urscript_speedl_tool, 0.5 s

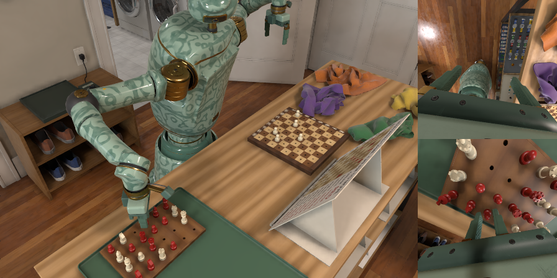R -209 814 623, 0 100 1, 3 1 -100, 24. L 294 683 1559, 0 100 0, 56 -1 -83, 110. Base. Camera 1630, -2 64 77, 100 3 0

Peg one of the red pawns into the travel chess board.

speedl(in_tool([0.000, 0.000, 0.014, 0.00, 0.00, 0.00]), a=5) # right
rq_move(254) # right
speedl(in_tool([0.000, 0.000, 0.000, 0.00, 0.00, 0.00]), a=5) # left
rq_move(0) # left
set_base([0.000, 0.000, 0.000])
